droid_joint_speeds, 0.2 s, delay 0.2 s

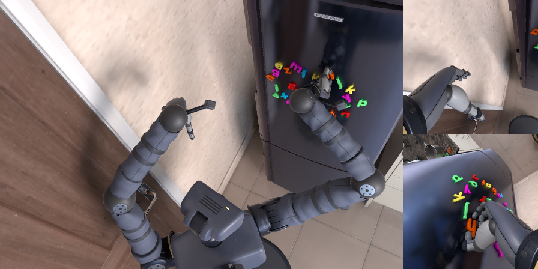R joints 20 123 24 102 86 -99 -131, 380 -545 1394, 72 -69 -1, -10 -8 -99, 23, tips 17 20 106, 16 73 108, 6 43 74, -10 40 66, -21 39 59. L joints 159 0 -92 55 118 -106 58, 370 -50 1438, 0 0 -100, -100 0 0, 96, tips 15 12 123, 21 -106 124, 4 -106 125, -13 -107 122, -28 -104 102. Torso joints 645. Camera -251 -124 2397, 50 4 -87, -28 -94 -20

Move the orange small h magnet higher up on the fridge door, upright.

[0.00, 0.00, 0.00, 0.00, 0.00, 0.00, 0.00, 0.79, -0.001, 0.020, 0.001, 0.002, -0.020, -0.004, 0.000, 0.000, 0.000, 0.000, 0.000, 0.000, 0.000, 0.000, 0.000, 0.00, 0.00, 0.00, 0.00, 0.00, 0.00, 0.00, 0.00, 0.000, 0.000, 0.000, 0.000, 0.000, 0.000, 0.000, 0.000, 0.000, 0.000, 0.000, 0.000, 0.000, 0.000, 0.000, 0.000]
